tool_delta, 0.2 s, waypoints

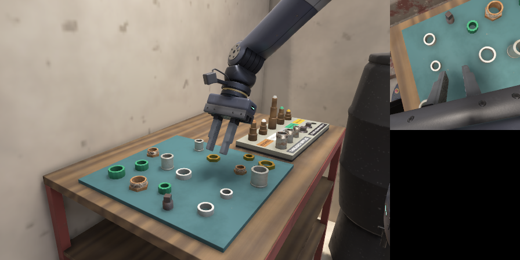R 53 249 604, -31 87 -39, -78 1 63, 27. Base. Camera 1168, 0 32 95, 100 0 0

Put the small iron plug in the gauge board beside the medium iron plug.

R544505525509501485500 B500500500
